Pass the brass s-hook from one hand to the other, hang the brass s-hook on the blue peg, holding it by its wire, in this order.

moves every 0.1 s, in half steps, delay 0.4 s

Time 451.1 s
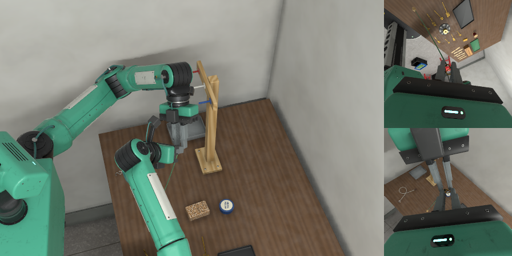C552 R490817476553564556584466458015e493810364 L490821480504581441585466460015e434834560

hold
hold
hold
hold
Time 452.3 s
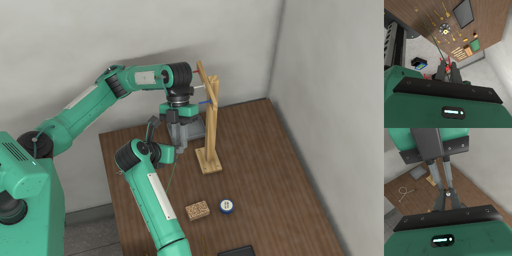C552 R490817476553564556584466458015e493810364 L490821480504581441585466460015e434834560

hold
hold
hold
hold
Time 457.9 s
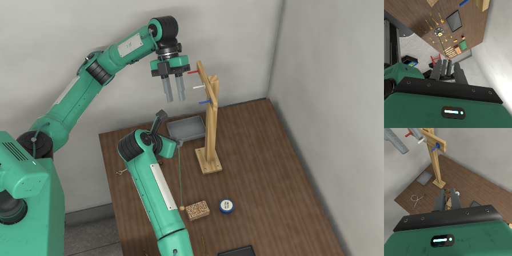C552 R490819486549567556581489442014e492814374 L486801515521573435586455477032e414828570

R500506547518522527500 L491484522497496497500
R502506548519522529500 L496490507
R502504548519520526500
R503506550519520526500
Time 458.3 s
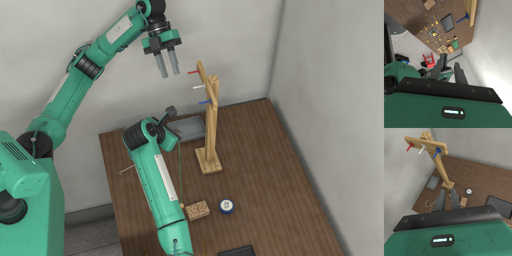C552 R489820496544569558572512431014e490819383 L483794530530568433585449486032e406826572

R504506548518522527500
R507506548518522527500e484504535
R506506544518518524500e489488527 L497498497
R505502540515516522500e490476521
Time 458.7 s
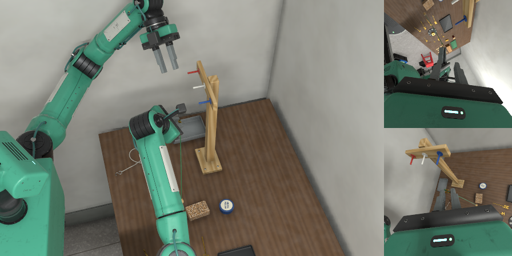C552 R490822507539569560556534424014e487824392 L482793531530567433585449487032e406826572

R505502534514514520500e490482521
R505500528512512516500e490492521
R504502524511510514500e490502521
R502500520508508512500e490500521
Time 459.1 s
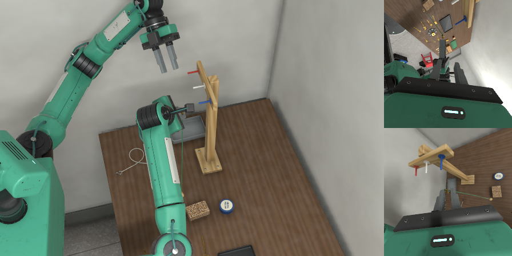C552 R492824517535569563536552423014e484823398 L482793531530567433585449487032e405826573

R502500514505508509500e493490513
R500500508504504504500e496486507 Le501504499
R500498503503502503500e499486501
R499498499
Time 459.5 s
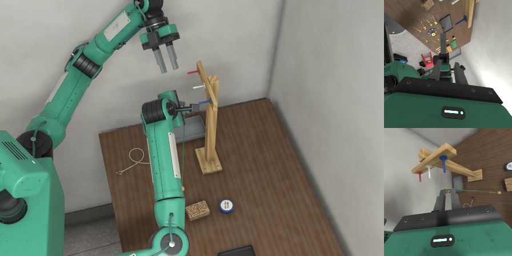C552 R494825523532568565524561424014e482821401 L482793531530567433585449487032e405826573

hold
hold
hold
hold
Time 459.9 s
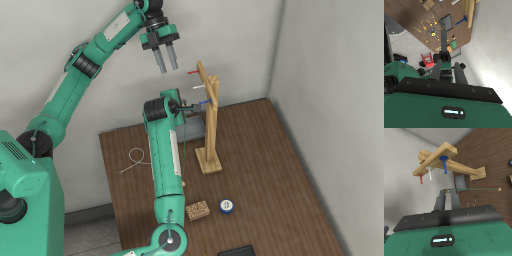C552 R494825525532568566521563425014e482819401 L482793531530567433585449487032e405825573

hold
hold
hold
hold
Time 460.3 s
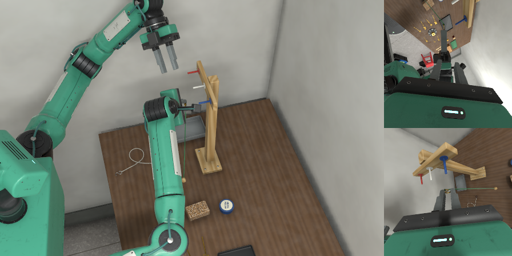C552 R494825525532568566521563425014e482819401 L482793531530567433585449487032e405825573

hold
hold
hold
hold
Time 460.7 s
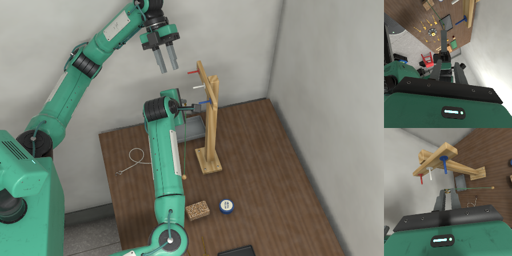C552 R494825525532568566521563425014e482819401 L482793531530567433585449487032e405825573

hold
hold
hold
hold
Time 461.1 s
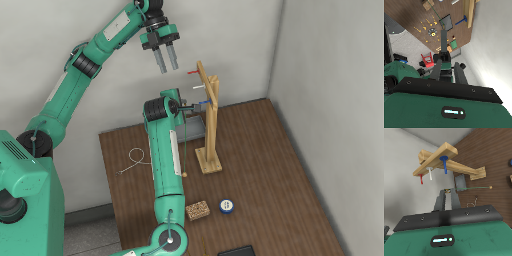C552 R494825525532568566521563425014e482819401 L482793531530567433585449487032e405825573

hold
hold
hold
hold
